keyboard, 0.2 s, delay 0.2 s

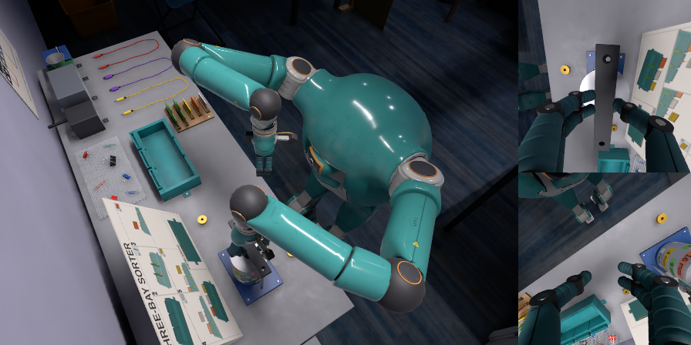R 14 790 534, 0 100 0, 1 0 -100, 37, tips 0 -27 146, 12 27 147, -12 27 147. L -19 805 291, 0 100 -1, -85 -1 -53, 22, tips 0 19 145, 12 -20 146, -12 -20 146. Base. Camera 1007, 0 84 54, 100 0 0

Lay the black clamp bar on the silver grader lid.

L> f10 x14
